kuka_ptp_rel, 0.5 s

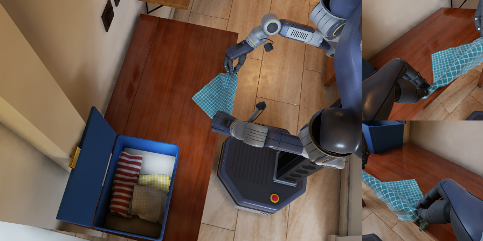R joints -41 -32 46 124 53 -64 -10, 326 -155 89, -6 41 -91, 96 28 7, 0, tips 14 42 124, 21 52 126, 5 53 126, -12 47 122, -27 49 109. L joints 31 -27 -33 129 12 -74 -18, 323 72 87, -4 -25 -97, -95 30 -4, 0, tips 13 -41 125, 21 -51 126, 4 -49 126, -12 -47 122, -28 -49 109. Torso joints 620. Base. Camera 401 558 1233, 7 -37 -93, -97 -23 2

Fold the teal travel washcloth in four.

R: PTP_REL {A1 1.75, A2 -4.41, A3 -4.41, A4 -0.09, A5 0.53, A6 4.57, A7 -3.35}
L: PTP_REL {A1 -3.17, A2 -3.99, A3 5.14, A4 -0.59, A5 2.75, A6 3.25, A7 -4.85}
